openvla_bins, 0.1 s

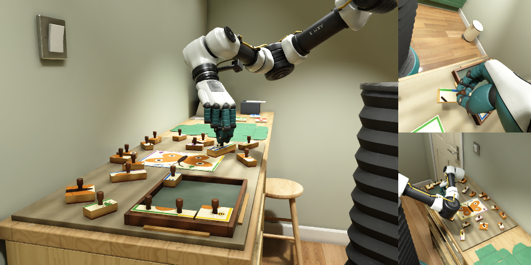R 54 11 826, -1 98 20, 40 18 -90, 3, tips 15 37 124, 24 56 125, 6 55 125, -10 41 58, -21 40 52. Base. Camera 277, 1 -98 -19

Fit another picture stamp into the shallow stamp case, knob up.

122 129 122 127 158 134 0 128 128 128 128 128 128 128 128 128 128 128 128 128 128 128 128 128 128
